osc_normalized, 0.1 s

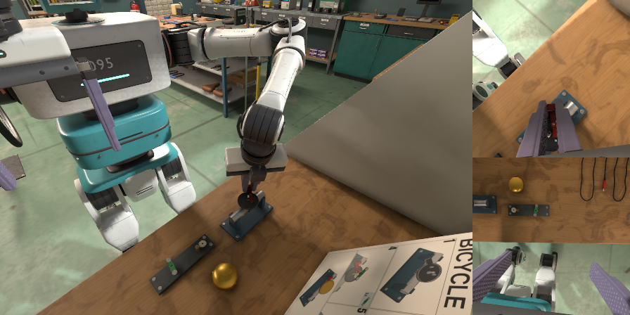R 353 -118 319, 0 0 -100, 0 -100 0, 128. L 404 209 88, -30 17 -94, 50 86 -1, 13. Base. Camera 715 -71 529, -62 47 -63, 61 79 -1

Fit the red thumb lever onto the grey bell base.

[0.000, 0.000, 0.000, 0.000, 0.000, 0.000, -1.00, 0.000, 0.000, 0.000, 0.000, 0.000, 0.000, 0.62, 0.000, 0.000, 0.000]
